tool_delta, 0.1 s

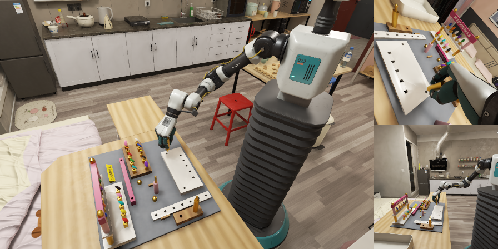R -58 708 740, 0 100 0, -54 0 -84, 12, tips 15 32 124, 24 58 125, 6 60 126, -10 43 56, -22 42 51. Base. Camera 801, 3 62 79, 100 -5 0

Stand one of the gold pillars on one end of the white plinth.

R495495508500500500488t501511497i499494498m500494498r500499500l501500500 B500500500
